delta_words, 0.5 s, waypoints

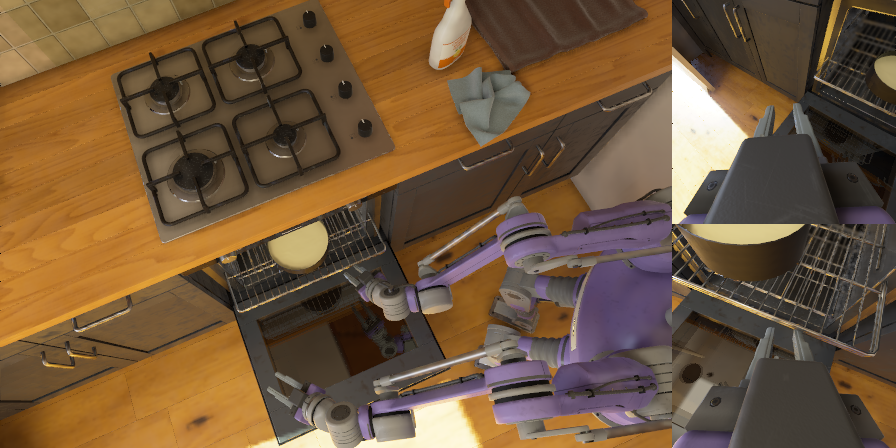R -36 1434 364, -47 71 53, 75 0 66, 27. L -216 1238 41, -71 60 36, 46 0 89, 27. Camera 1960, -6 94 34, 100 6 0

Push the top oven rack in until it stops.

R left 31 away 74 tipaway 0 L right 0 tipaway 0
